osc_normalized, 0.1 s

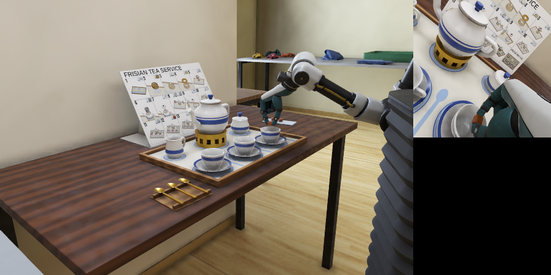R 464 -328 92, 0 0 -100, 87 -50 0, 4, tips 15 33 124, 16 59 125, 6 45 62, -10 42 56, -22 42 51. Base. Camera 425 850 396, 21 -93 -30, -98 -22 -2

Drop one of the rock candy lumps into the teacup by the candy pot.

[-0.001, 0.000, -0.045, 0.000, 0.000, 0.000, 1.00, 0.000, 0.000, 0.000, 0.000, 0.000, 0.000, 0.000, 0.000, 0.000, 0.000, 0.000, 0.000, 0.000, 0.000, 0.000, 0.000, 0.000, 0.000]
